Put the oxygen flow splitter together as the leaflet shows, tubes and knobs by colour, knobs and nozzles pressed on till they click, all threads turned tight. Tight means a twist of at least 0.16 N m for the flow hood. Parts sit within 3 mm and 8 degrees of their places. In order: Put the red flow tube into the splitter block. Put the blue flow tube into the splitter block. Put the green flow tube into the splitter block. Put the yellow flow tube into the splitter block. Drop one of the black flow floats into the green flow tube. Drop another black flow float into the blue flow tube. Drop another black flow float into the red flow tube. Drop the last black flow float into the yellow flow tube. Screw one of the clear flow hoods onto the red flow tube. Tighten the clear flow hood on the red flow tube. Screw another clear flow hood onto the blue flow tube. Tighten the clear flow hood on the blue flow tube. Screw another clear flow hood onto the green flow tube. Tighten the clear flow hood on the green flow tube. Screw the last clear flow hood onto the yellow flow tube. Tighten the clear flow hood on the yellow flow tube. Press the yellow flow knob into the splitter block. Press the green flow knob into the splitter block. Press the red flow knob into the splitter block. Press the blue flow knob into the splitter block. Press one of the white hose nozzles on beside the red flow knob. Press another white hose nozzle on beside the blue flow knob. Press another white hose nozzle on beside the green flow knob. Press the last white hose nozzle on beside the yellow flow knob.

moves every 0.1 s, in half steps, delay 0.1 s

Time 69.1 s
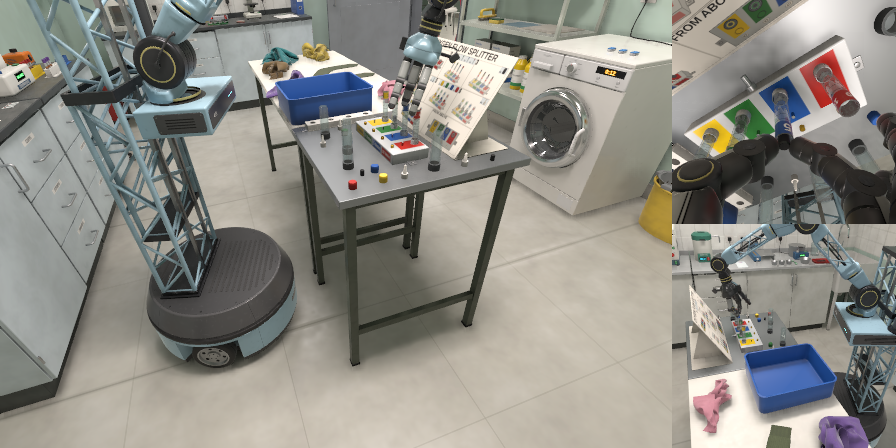C537 R547589514472596500475493404009t500483676i530595676m500515678r470606672e465466517

R500498500t500498500i500502499m500501500r500501499
R500486500t500494500i500504498m500505500r500503498
R495472495t500493500i500516491m500507500r500512492
R480462475500494500500t500495500i500517490r500511492
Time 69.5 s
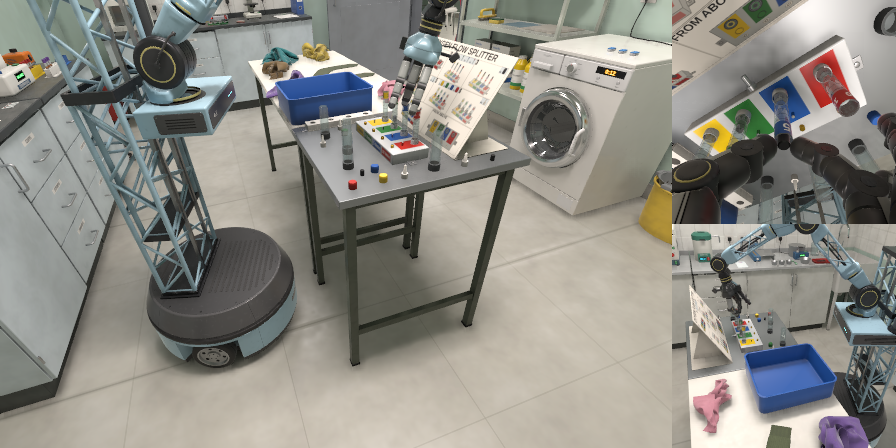C537 R547587514473596500475493404015t500479676i530598675m500518678r470604673e464465517

R461466449500488500500i500516490r500515488
R446486428500484500500i500514490
R436512419500480500500i500511491r500509493
R433530414500478500500i500508493
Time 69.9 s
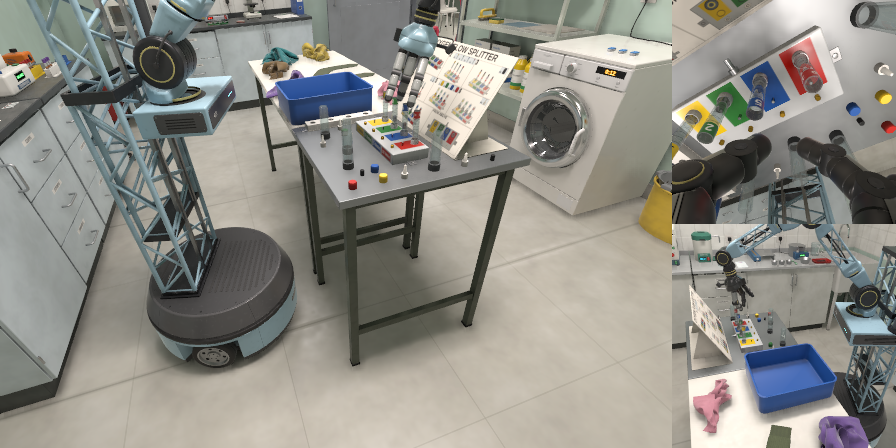C537 R539583503473596498483493402023t500476676i530618662m500523678r470614666e457458513

R434536415500480500500
R434542415500480500500i500503498r500505496
R436546419498480500500r500505496
R439550421498480500500r500505496
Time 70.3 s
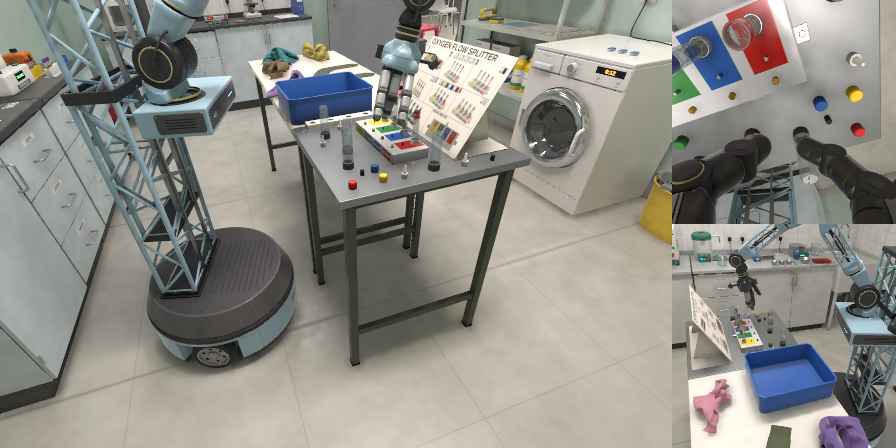C537 R525591485474596495498494400024t500476676i530625656m500523678r470619662e452454506

R439556423498482500500r500505496
R444564428500484500500
R454570441500486500500e513514466
R472564462498490500500r500502498e518518473
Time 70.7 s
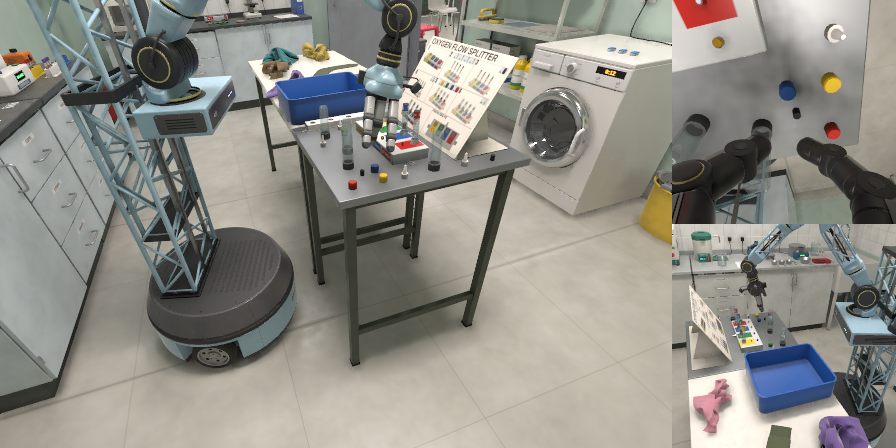C537 R514603470474596492511494401024t500476676i530625657m500523678r470623659e453456500

R485550482e520518487
R495530497
R498514500500500500500
R500504500
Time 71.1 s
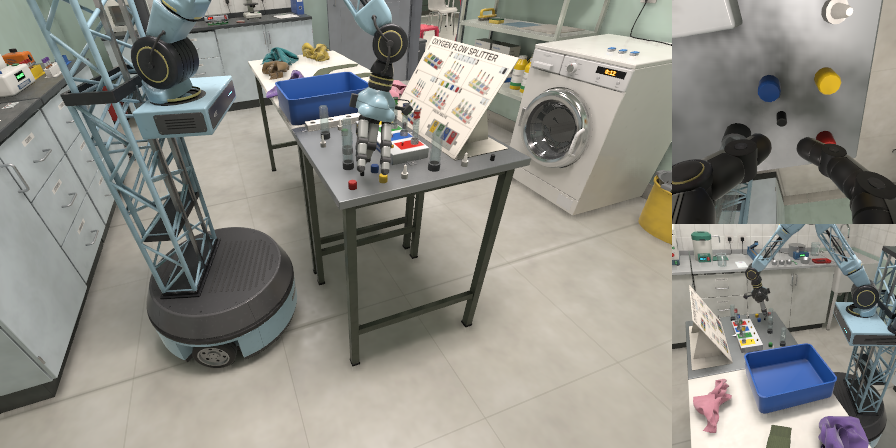C537 R511612466474596490514493401024t500476676i530625657m500523678r470623659e456459498

hold
hold
R502510500
R502520500
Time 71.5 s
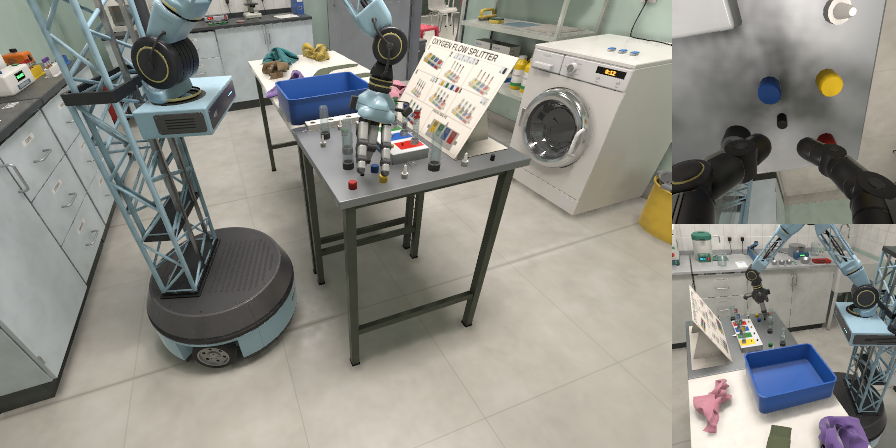C537 R511613466475596490514494401024t500476676i530625657m500523678r470623659e456459498

R500532502500498500500
R500536502t500501500m500499500r500502498
R500530500t500505500m500496500
R500520500m500492500
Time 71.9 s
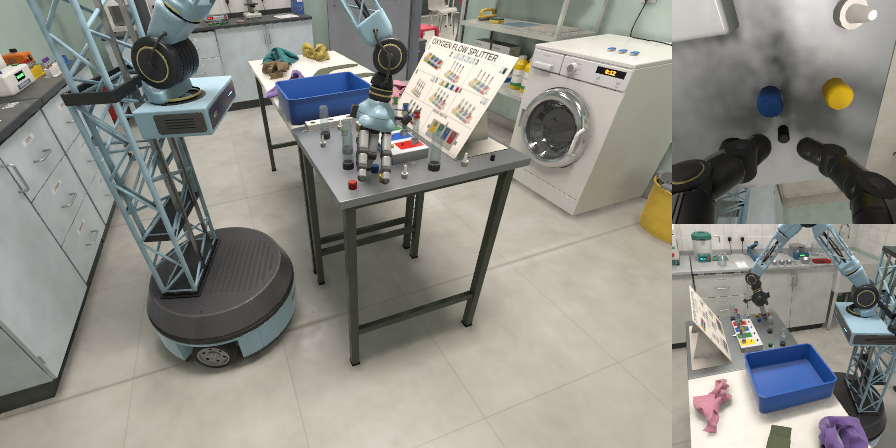C537 R511620467474596490515494401019t500478676i530625657m500521678r470622660e460462497

R498510500t500505500m500496500
R500506500t500505500m500496500
Rt500505500m500496500
Rt500501499m500497499
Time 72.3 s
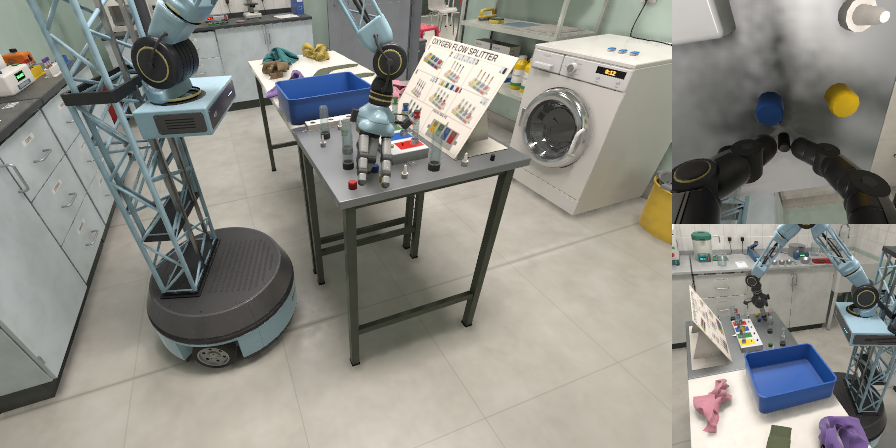C537 R511621467475596490515494401010t500483676i530625657m500516678r470622660e461463497

Rt500504498i500497502m500493497r500500499
Rt500507497i500493506m500489495r500496503
Rt500506498i500493506m500491497r500493506
R500492500t500502499i500492506m500497499r500495504
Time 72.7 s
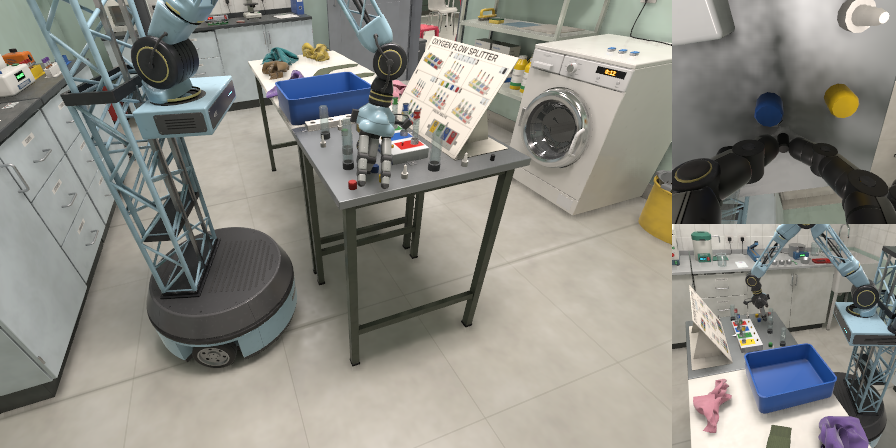C537 R511621467475596490515494401008t500483675i530619662m500514677r470614666e461463497

R500480500i500492506
R507458507i500492506
R521434517i500492505
R539420528t500503499i500495503m500495498
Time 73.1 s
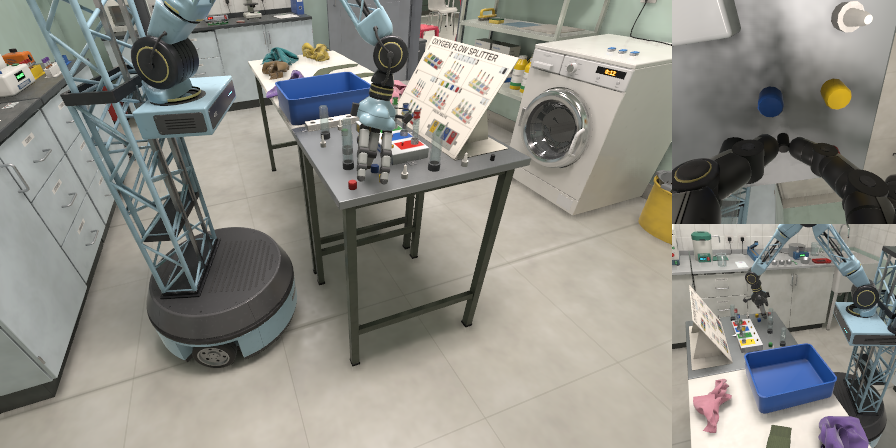C537 R514611469475596490515493401009t500483675i530608669m500515677r470613667e457460499

R553418538500502500500
R562424545t500504499i500496502m500494498r500499501
R569428550t500505499i500494503m500493498r500498502
R571434553t500506498i500493504m500492497r500497502
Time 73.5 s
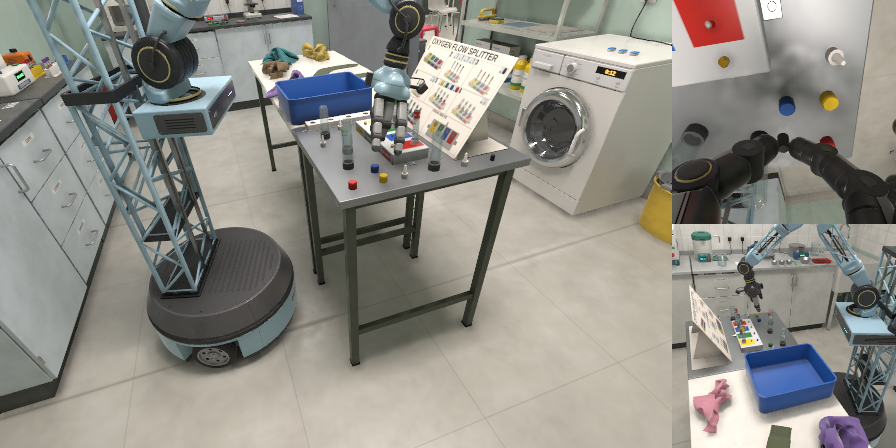C537 R527595478475596490514493401008t500483675i530603672m500514677r470611668e455457504

R574438555t500506498i500492504m500490497r500497502
R576440555500502500500t500507498m500489496r500496502
R576444557i500495502r500496502e525520514
R578454558t500508497r500496502
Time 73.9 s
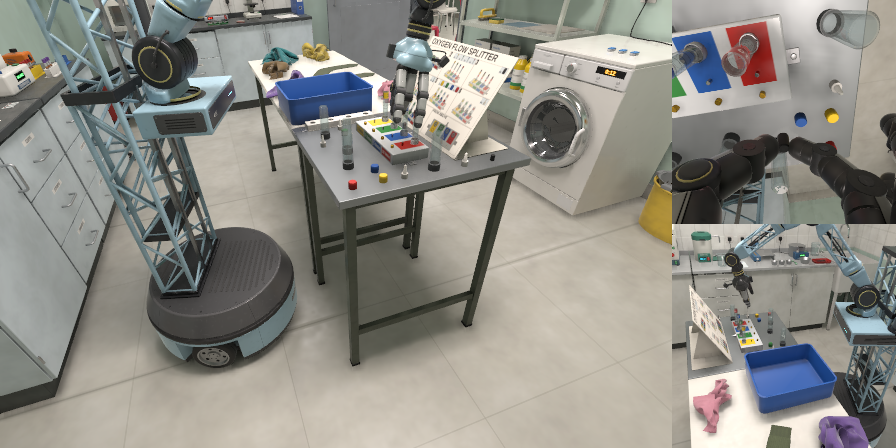C537 R540584488475596490513493401007t500483675i530597675m500514677r470607671e458459508

R580470558m500489496r500494503
R565496548r500493504
R539522528
R514530510r500495502
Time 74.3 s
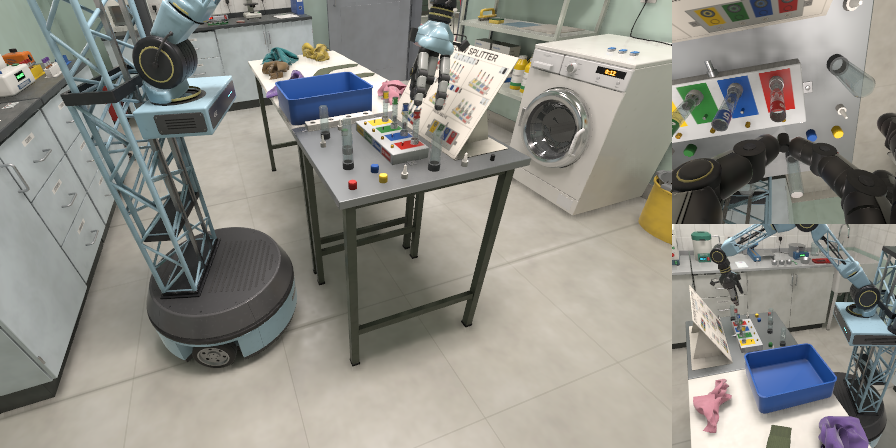C537 R553583497475596490513493401007t500484675i530595676m500514677r470600675e465466512

R502522502t500506498i500499501m500490496
Rt500504499m500494498r500498501
R500502500t500502499i500503499m500496498r500501499
Ri500506497r500504498
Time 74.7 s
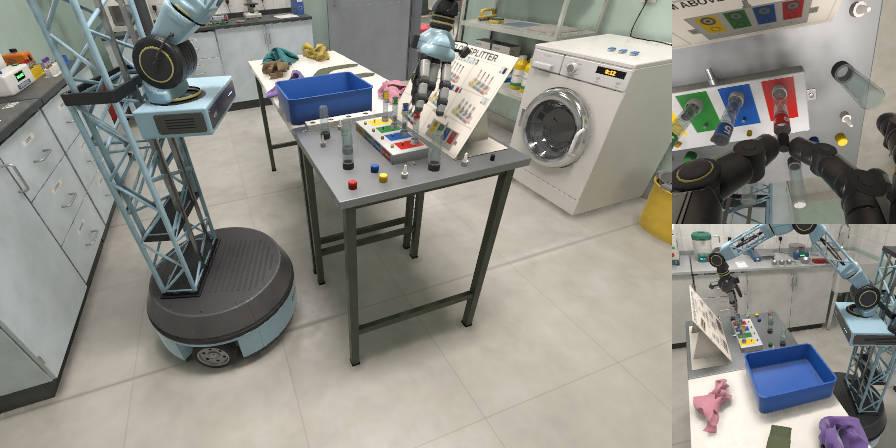C537 R553585497475596490513493401008t500483675i530596676m500515677r470597675e467467512

Rt500503499i500507496r500505497
Ri500506497m500495499r500506497
hold
R500504500
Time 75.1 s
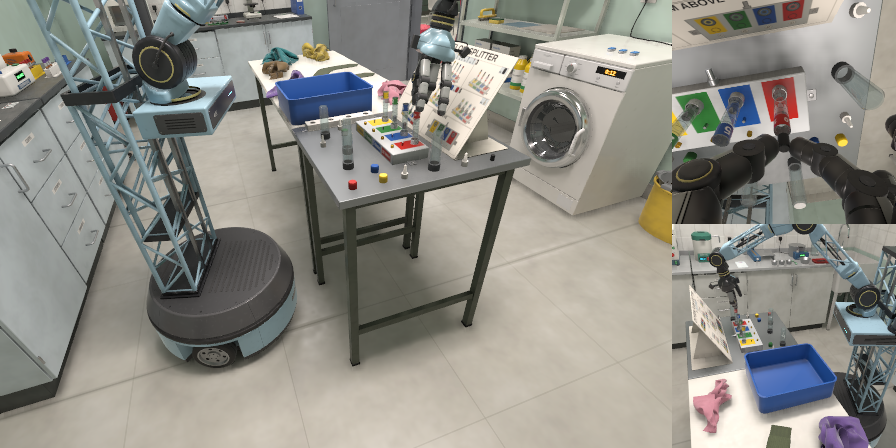C537 R553585497475596490513493401008t500483675i530603672m500515678r470603672e467467512

R500508500i500502499r500502499
R500512502
R500512500
R500510500
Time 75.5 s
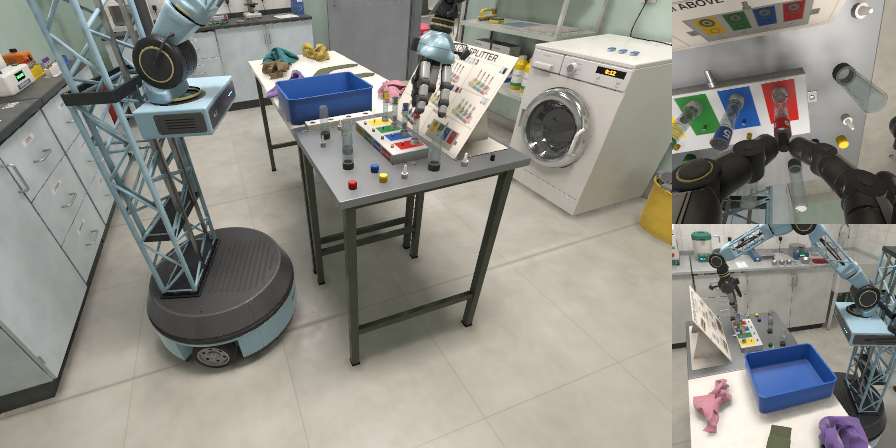C537 R553587497475596490513493401008t500483676i530605672m500515678r470605671e467468512

R500506500
R500504500
R500506500
R500506500
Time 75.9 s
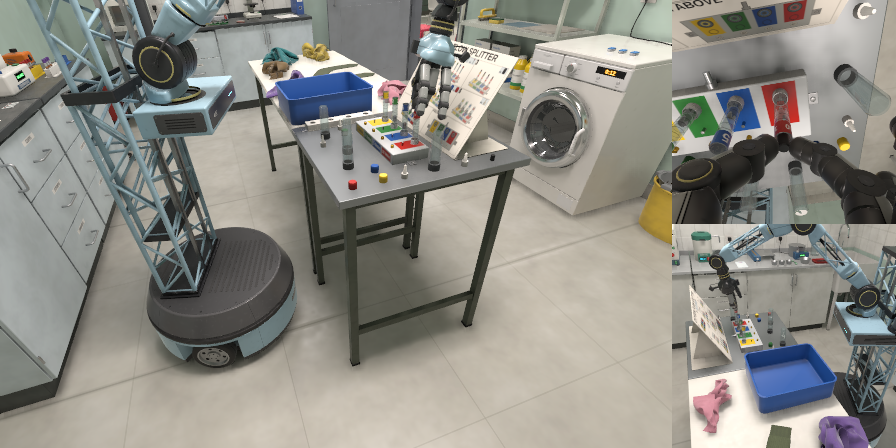C537 R553589497475596490513493401008t500483676i530605671m500515678r470605671e468468512

R500506500
R500506500
R500506500
R500500500
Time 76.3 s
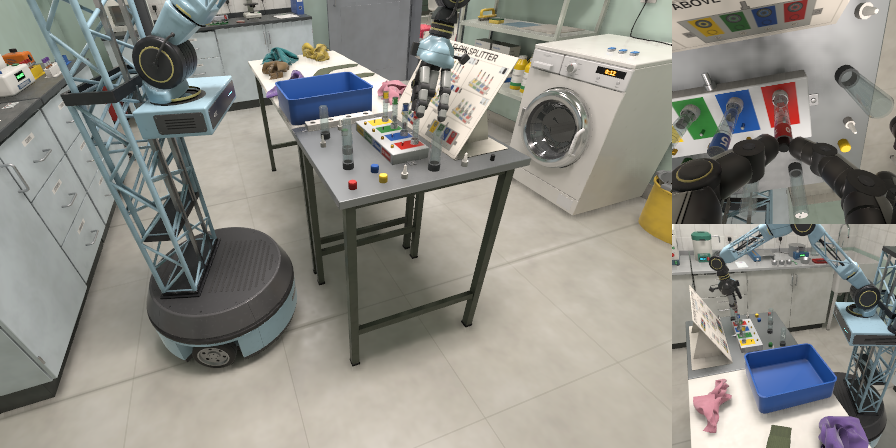C537 R553589497475596490513493401008t500483675i530605671m500515678r470605671e468469512

Rt500504499i500499500m500494498r500499500
Ri500498501r500498501
Ri500497502r500497502
hold
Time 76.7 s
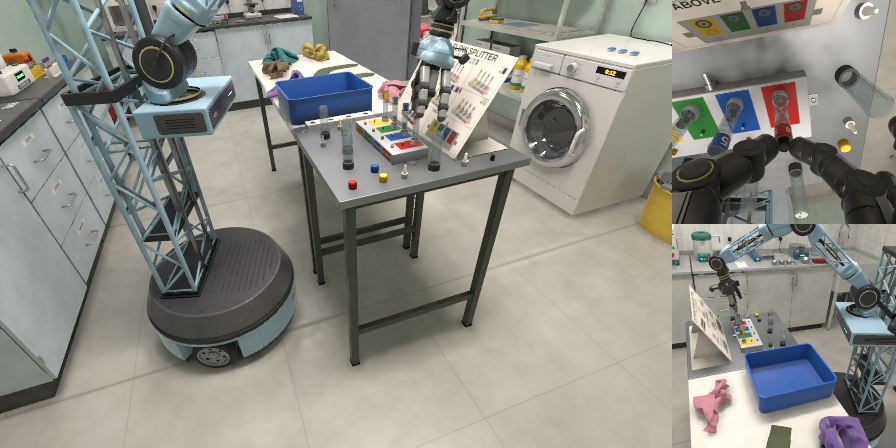C537 R553589497475596490513493401008t500483676i530603673m500515678r470603673e468469512

hold
Ri500498501r500498501
Rt500502499i500499500m500497499r500499500
R500498500t500499500i500501499m500500501r500501500
Ri500502499m500501500r500502499
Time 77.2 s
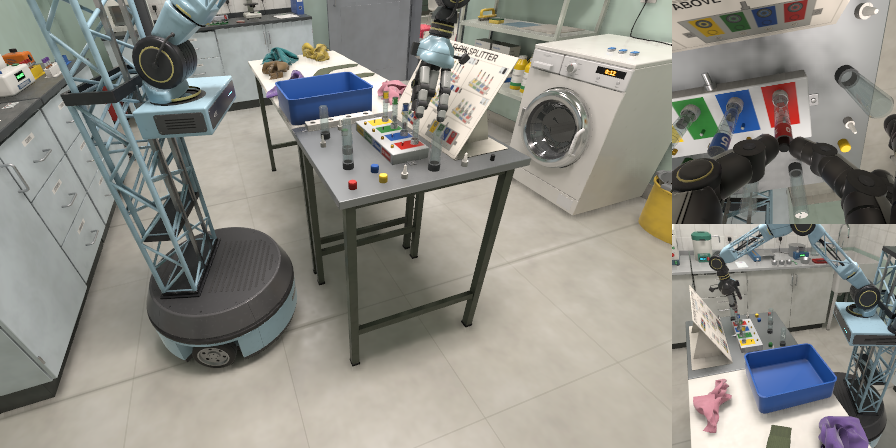C537 R553589497475596490513493401009t500483676i530601673m500515678r470601673e468469512

Rt500499500
Rt500499500m500501499
R500498500t500498500m500502500
R500486498t500494500i500502499m500505500r500503498
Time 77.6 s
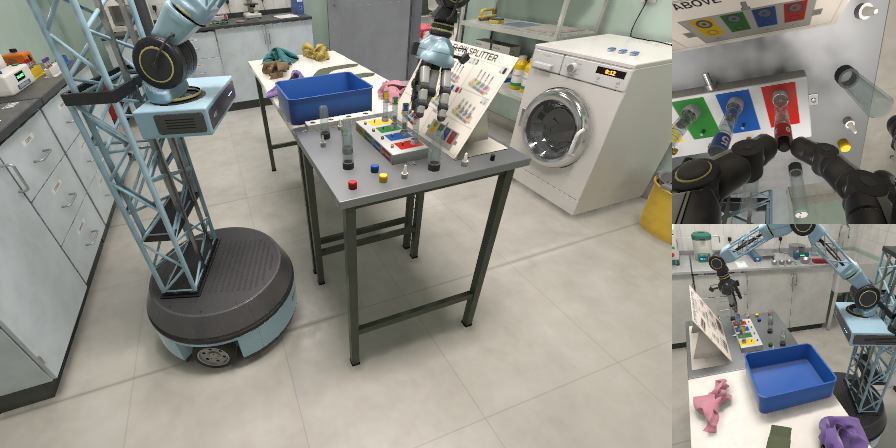C537 R553589497475596490513493401012t500481676i530603673m500517678r470602673e468469512

R499470496i500512493m500506500r500512492
R495440485500498500500i500516489r500516489
R495422470500492500500r500515490
R503428441499474496500r500511492
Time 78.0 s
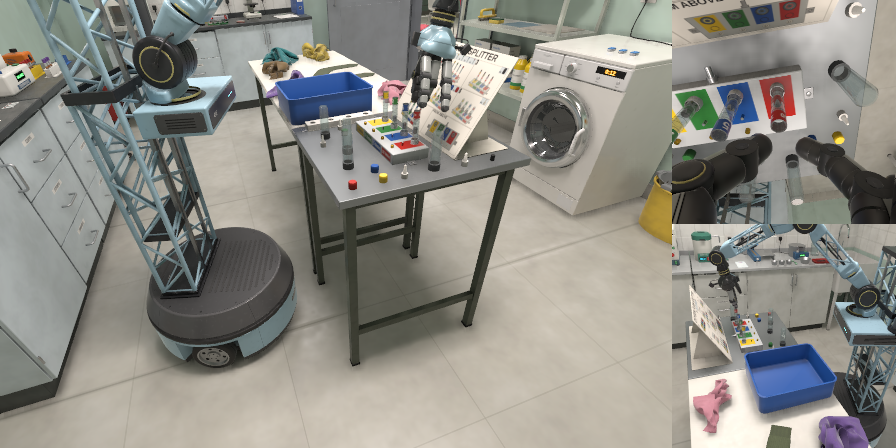C537 R553576493476596489517493402023t500476676i530614666m500522678r470620661e464465511

R513454417501454492500i500505496r500507495
R527488406502436488500i500506495
R537514413504422485500r500502498
R547536430505416483500i500505496
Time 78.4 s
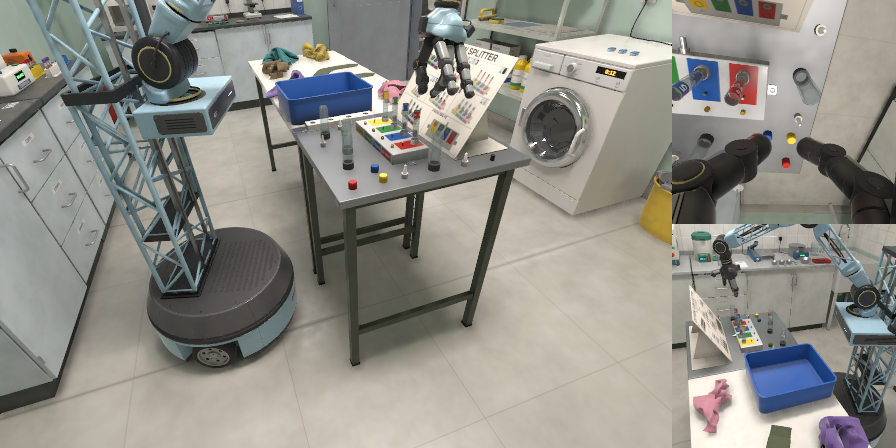C537 R558574477489598484553492416023t500476676i530616664m500523678r470624658e460461503

R555544440507416483500i500505496r500501499
R559548452510418484500i500505496e504520424
R559552462510420486500i500505495e509530416
R562554472512420486500i500504496
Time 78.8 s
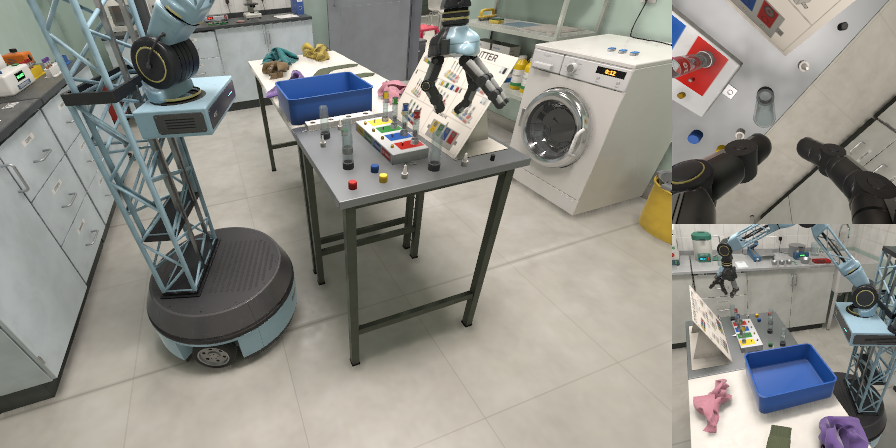C537 R570584467506599489590490458024t500476676i530621660m500523678r470624657e461466488

R566554479514420488500i500504496
R569556487517422491500i500503497
R568554495517428493500
R567552503515432495500
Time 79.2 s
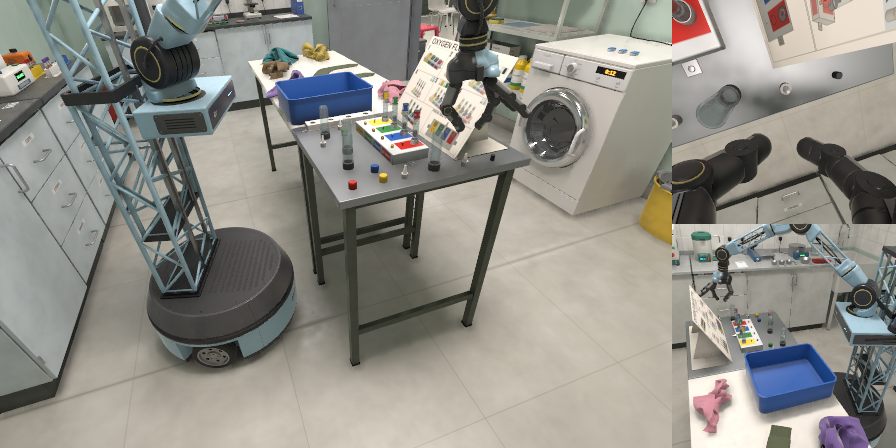C537 R583594464513599505599486510024t500476676i530619662m500523678r470624657e468480471

R567550514516436497500i500503497e557610464
R566550522514440500500i500503497e568614497
R564546530512446500500i500503497e570612521
R557538537510456500500i500503497e565604540
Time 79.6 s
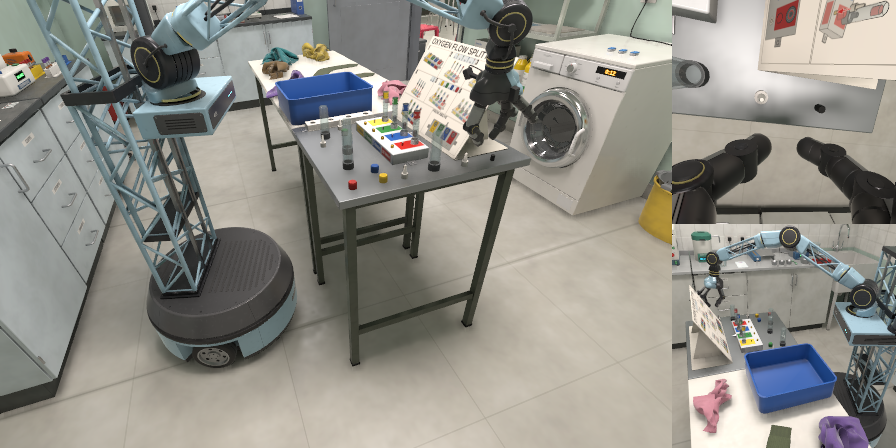C537 R596604468508598520585483549024t500476676i530617664m500523678r470624657e481503469

R551534542508464501500
R544532544506470501500i500505496
R532532537502480502500i500506495
R521526531502490500500
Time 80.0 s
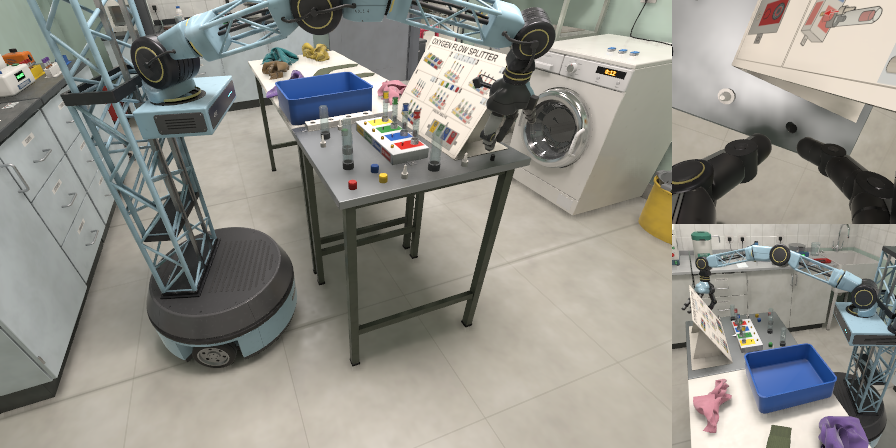C537 R605610476501597525573482566024t500476676i530618663m500523678r470624657e491524476

R509518521500496500500i500505496
Ri500505496
R500504500i500505496
Ri500503497
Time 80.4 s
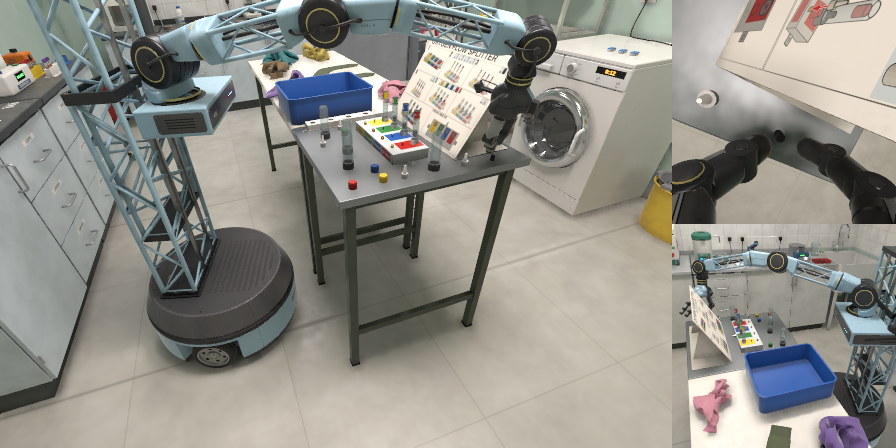C537 R606613479501597525572482567024t500476676i530623659m500523678r470624657e493527478

hold
hold
R500508500
R502520502
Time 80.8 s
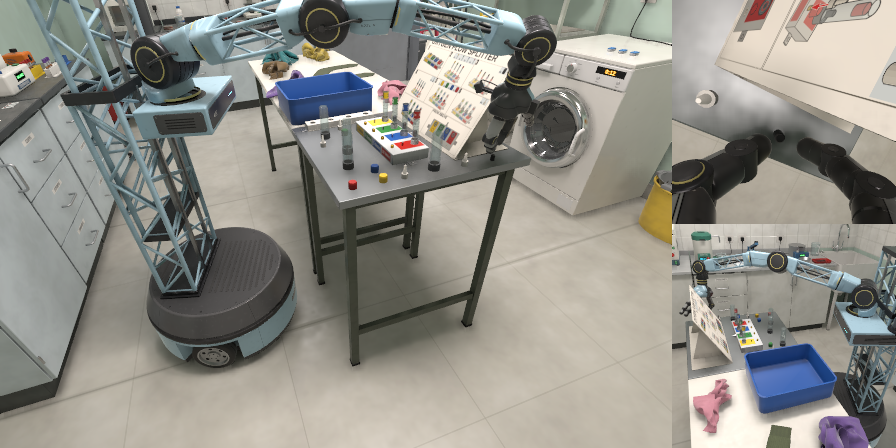C537 R606614479501597525572482567024t500476676i530624657m500523678r470624657e493527478

R502532502
R502536502t500502500m500498500
R500530500t500505500m500495500
R500520500
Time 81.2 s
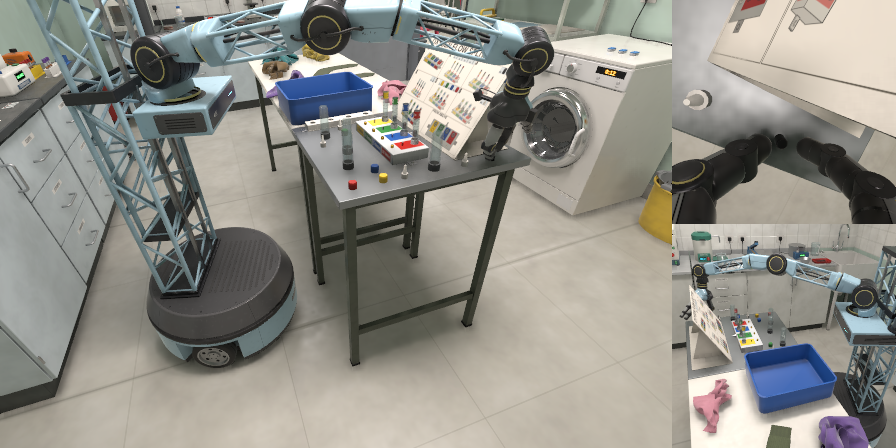C537 R607620479501597526572482567018t500478676i530624657m500520678r470624657e494532479

R500508500t500505500m500495500
R500506500t500505500m500495500
Rt500502500m500498500
Rt500503499i500499501m500495498r500499501
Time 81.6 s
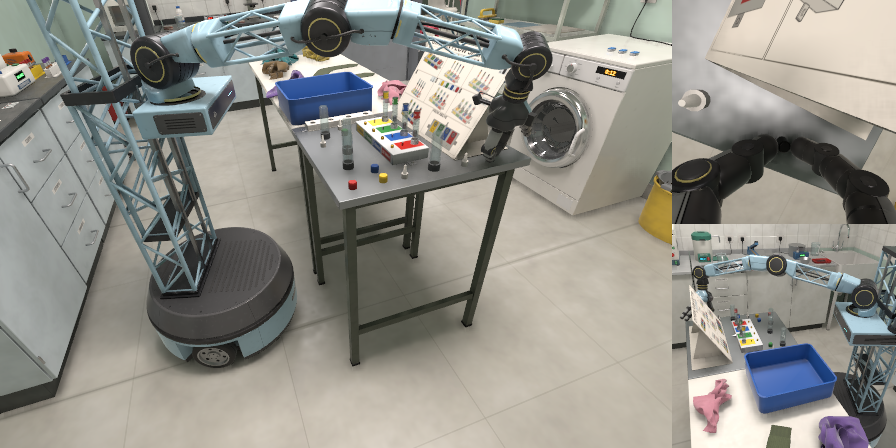C537 R607621479501597525572482567010t500483675i530624657m500516678r470624657e494532479

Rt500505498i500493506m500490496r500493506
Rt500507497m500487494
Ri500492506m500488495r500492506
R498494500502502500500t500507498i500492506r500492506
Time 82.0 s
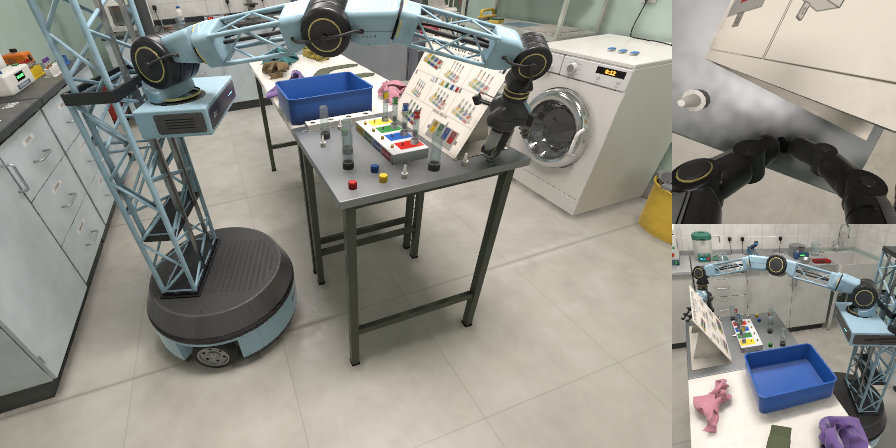C537 R607621479501597525572482567007t500484675i530616664m500514677r470616664e494532479

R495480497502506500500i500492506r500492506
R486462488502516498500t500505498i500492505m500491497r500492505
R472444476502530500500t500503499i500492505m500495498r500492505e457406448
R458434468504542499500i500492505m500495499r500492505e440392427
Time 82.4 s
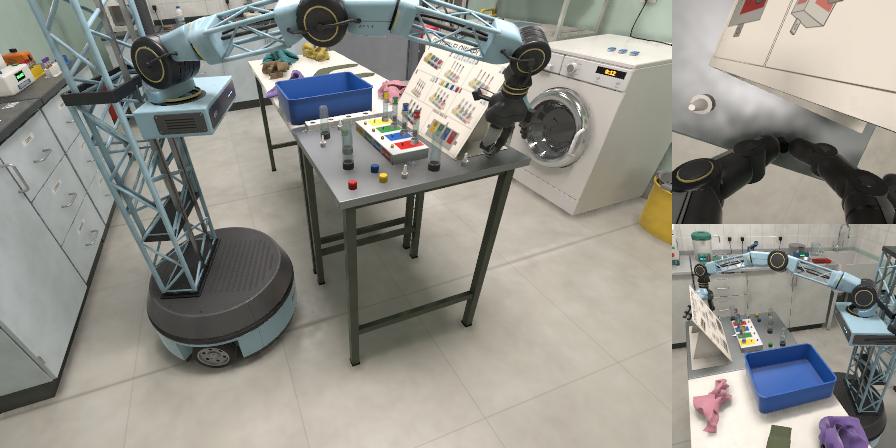C537 R603613476505596526581481555000t500486674i530607670m500509675r470607670e489521474

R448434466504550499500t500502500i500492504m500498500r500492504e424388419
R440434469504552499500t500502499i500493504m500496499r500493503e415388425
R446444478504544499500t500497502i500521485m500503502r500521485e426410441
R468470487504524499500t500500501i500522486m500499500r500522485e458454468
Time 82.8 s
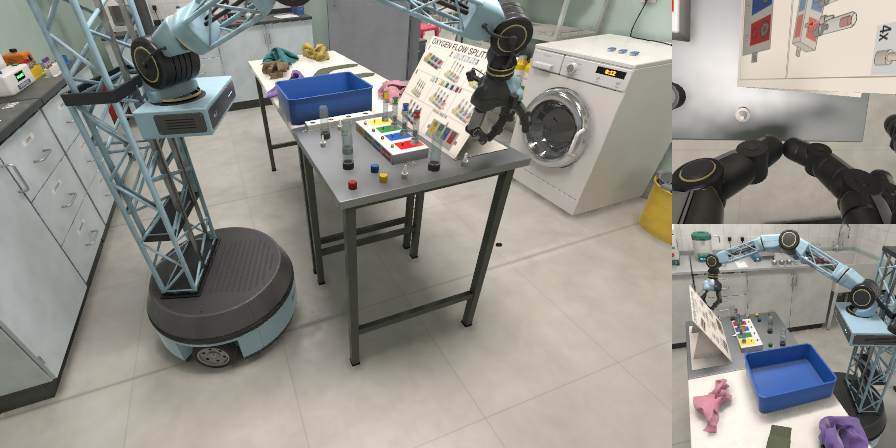C537 R592601470515596525594479525000t500486675i530612667m500509676r470612667e474499459

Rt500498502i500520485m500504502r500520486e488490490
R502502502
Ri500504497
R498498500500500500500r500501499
